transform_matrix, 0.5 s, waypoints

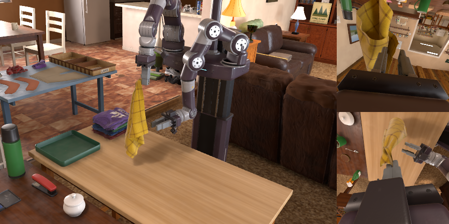R 514 -5 1258, 7 3 -100, -95 -31 -8, 3. L 459 17 1030, 98 -21 -7, 21 98 0, 29. Base. Camera 1546 858 1711, -75 -53 -40, -60 80 5
right matrix: 0.308 -0.949 0.075 0.514 -0.951 -0.306 0.030 -0.005 -0.005 -0.080 -0.997 1.258; gripper: 0.003
left matrix: -0.065 0.207 0.976 0.459 0.017 0.978 -0.206 0.017 -0.998 0.004 -0.067 1.030; gripper: 0.029
base: 0.000 0.000 0.000

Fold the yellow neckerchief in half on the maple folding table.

right matrix: 0.307 -0.949 0.075 0.514 -0.952 -0.305 0.030 -0.005 -0.005 -0.080 -0.997 1.258
left matrix: -0.065 0.247 0.967 0.477 0.012 0.969 -0.247 0.020 -0.998 -0.005 -0.066 1.033; gripper: 0.026
